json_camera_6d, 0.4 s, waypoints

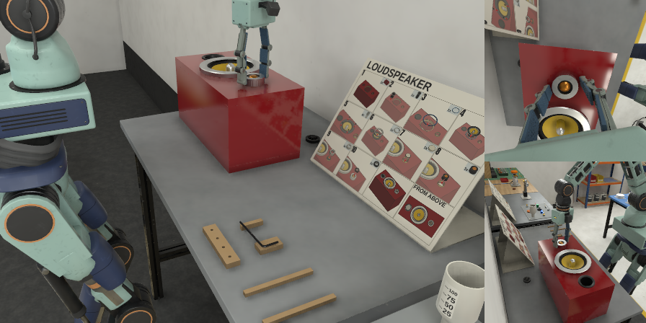R 28 -226 1110, 0 89 46, -70 33 -63, 69. Base. Camera 549, 0 -88 -47
{"arm": {"position": [0.028, -0.226, 1.110], "rotation": [0.715, 0.325, -0.619, -0.699, 0.332, -0.633], "gripper": 0.069}, "base": [0.000, 0.000, 0.000]}

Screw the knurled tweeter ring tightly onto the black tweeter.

{"arm": {"position": [0.028, -0.225, 1.110], "rotation": [0.988, 0.076, -0.133, -0.153, 0.458, -0.876], "gripper": 0.030}, "base": [0.000, 0.000, 0.000]}
